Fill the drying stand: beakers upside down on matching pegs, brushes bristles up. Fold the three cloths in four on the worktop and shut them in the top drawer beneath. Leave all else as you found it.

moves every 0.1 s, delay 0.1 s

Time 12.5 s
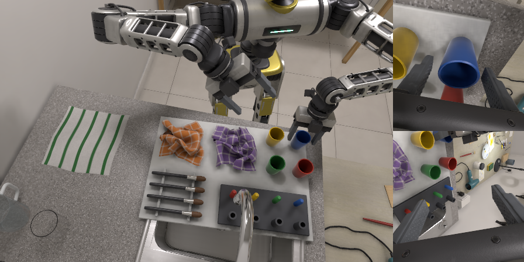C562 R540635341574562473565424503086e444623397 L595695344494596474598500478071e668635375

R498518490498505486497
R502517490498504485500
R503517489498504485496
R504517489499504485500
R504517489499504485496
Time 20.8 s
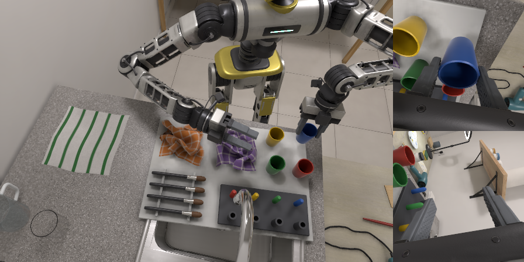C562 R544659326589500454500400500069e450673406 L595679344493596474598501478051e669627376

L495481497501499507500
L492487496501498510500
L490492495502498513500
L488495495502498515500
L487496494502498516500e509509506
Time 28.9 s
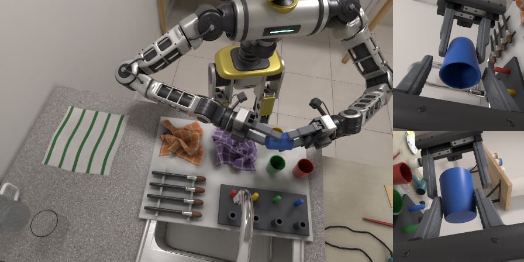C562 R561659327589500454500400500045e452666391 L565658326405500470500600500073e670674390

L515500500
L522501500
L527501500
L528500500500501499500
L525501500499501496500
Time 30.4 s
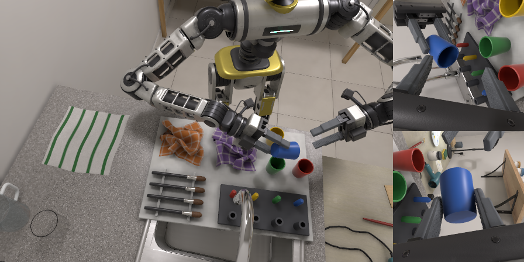C562 R566663320588524458529405508045e458667380 L589663330416548475551586494073e684654394

R508506489498497514500 L509504504497502483500
R507507489498497515500 L509504503498502483500
R507507488497498515500 L510504502498503484500
R507506488497498515500 L510503503498503484500
R507506489498498515500 L510503503498502483500
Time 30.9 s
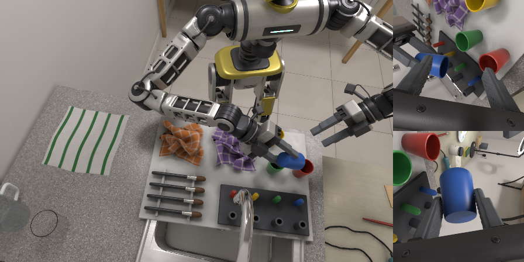C562 R571666314580544460553417515045e466665370 L594665332433571477574566488073e683646390

R507506489498497515500 L510503503498502483500e497482493
R507506488498497515500 L510502503498502484500
R507506488497498514500 L510502503497502484500
R506506488497498514500 L510502503497502483500
R506506489497497515500 L510502503498502483500
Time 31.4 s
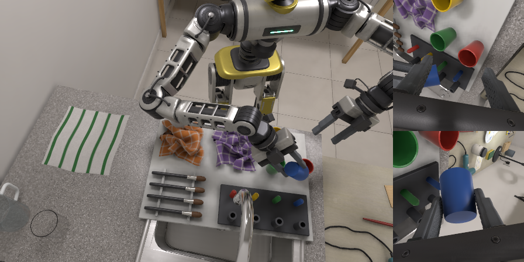C562 R575670308567562460573435523045e476660360 L600666334458588476591539484073e680638386

R506506488498497515500 L510502502498502484500
R506505488498498515500 L511502502498502484500
R506505488497498515500 L511501503498502484500
R506505488497497514500 L509501503498502485500
R506505488497497514500 L508501502498502487500
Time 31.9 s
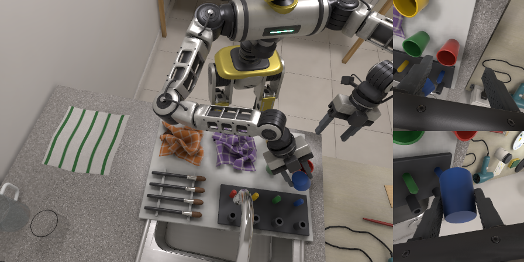C562 R578673302550576459586460530045e488654352 L605667336485596475597510480073e676632381

R506505488498498515500 L506501501499501491500
R506505488498498515500 L504501501499501494500
R506504488497498515500
R505504488497498514500
R505504489498498513500
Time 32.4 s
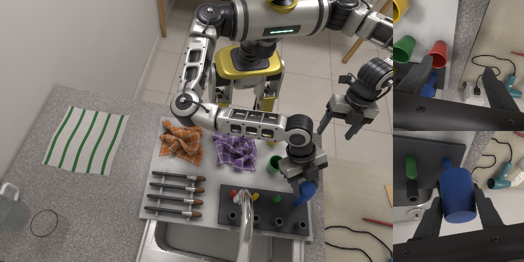C562 R582676295530585456592486536045e501647347 L607667336494596474598500478073e674630380

R505503491498498511500
R503502494498498508500
R501501496499499505500
hold
hold
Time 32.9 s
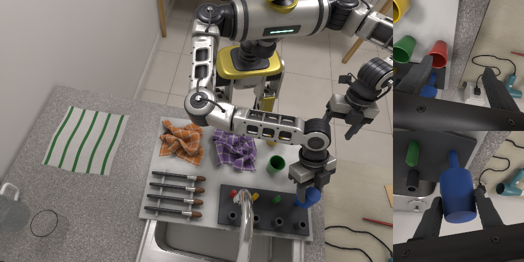C562 R583677292519587454592500538045e508644346 L607667336494596474598500478073e674630380

hold
R501502500
R501505500
R500510500
R500513500
R500516500
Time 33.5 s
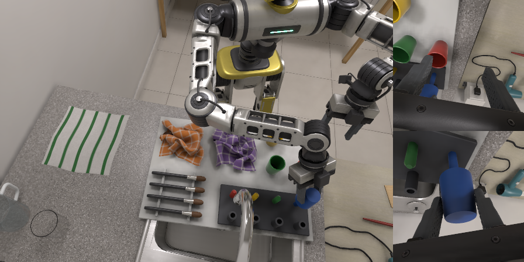C562 R584680292520587454592499538045e508645346 L607667336494596474598500478073e674630380

R500518500
R500519500
R500519500
R500516500
R499514500
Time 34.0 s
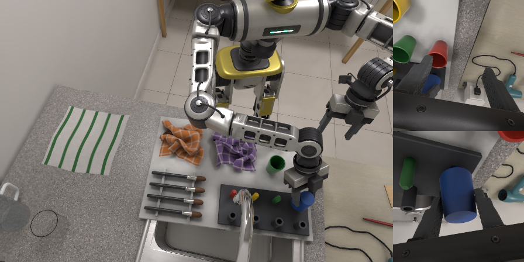C562 R584690292520587454592500538045e507650347 L607667336494596474598500478073e674630380

R500511500
R500508500
R500505500
R500503500
hold
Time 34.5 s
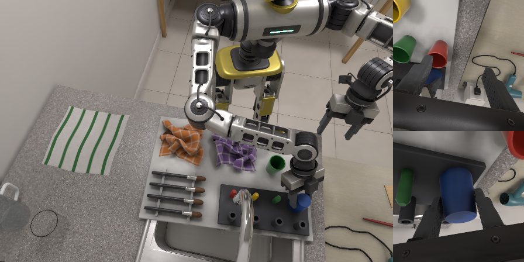C562 R584694292520586454592500538045e507652347 L607667336494596474598500478073e674630380

hold
R499503500500500501517
hold
R500503500
hold
hold
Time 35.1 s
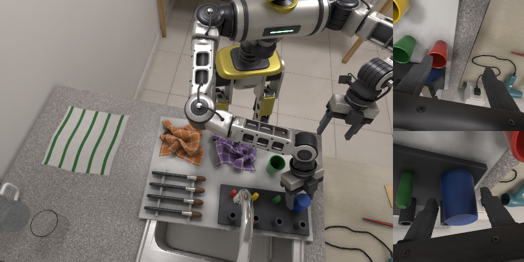C562 R584695292519586453592500538062e507652347 L607667336494596474598500478073e674630380

hold
R500497500
R500492501
R499486501
R499481501
R499477502500500499500
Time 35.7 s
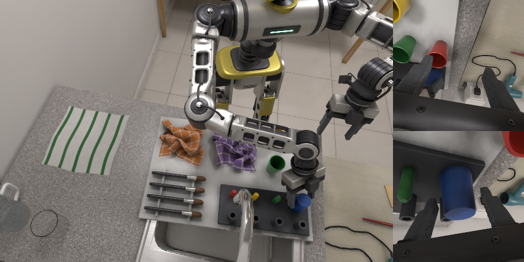C562 R583690293519587454592500538062e507649346 L607667336494596474598500478073e674630380

R499475503e499493499
R497477504501501497500
R495481506501501494500
R492486509502502490500 L500500500
R489491511503502486500
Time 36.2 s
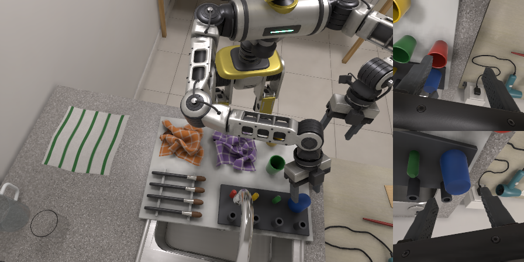C562 R582678295524586455593493537062e501647347 L607667336494596474598500478073e674630380

R488494512503502484500
R488494513503503484500
R488494514503503484500
R488494513503503484500
R487494513503503483500
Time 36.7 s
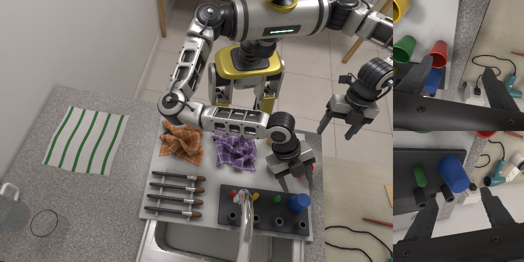C562 R575675302546578458588464531062e485654353 L607667336494596474598500478073e674630380

R487493513503503483500
R487493513502503484500
R488493513502502484503
R488493513503502483500
R487493513503503483500 L499500500
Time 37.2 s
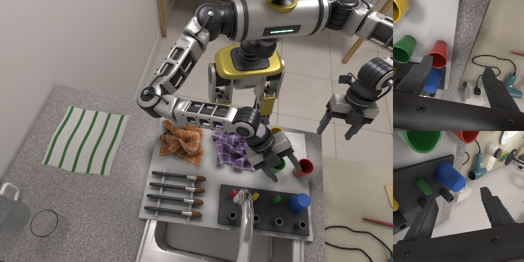C562 R567671308566563460574437523065e469659364 L607667336494596474598500478073e674630380

R486493513503503484500 L496501499
R486493513503503484500 L491502497
R486493512503502483500 L484504495
R487493512503502483500 L478505493
R486492512503503483500 L474506492
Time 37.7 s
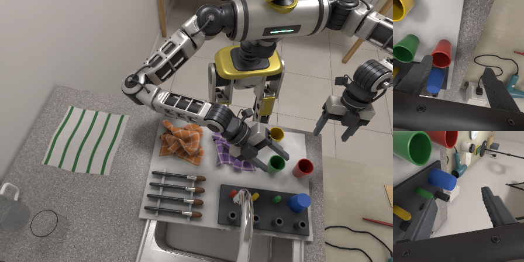C562 R559667315581543460552416515065e456661379 L602668334494596474598500478073e669630376

R486492513503503483500 L471507490
R486492513503502484500 L469507490e472498485
R485492512503502484500 L469507490e473497487
R485492512503503483500 L470506490
R486492512503503483500 L470506491
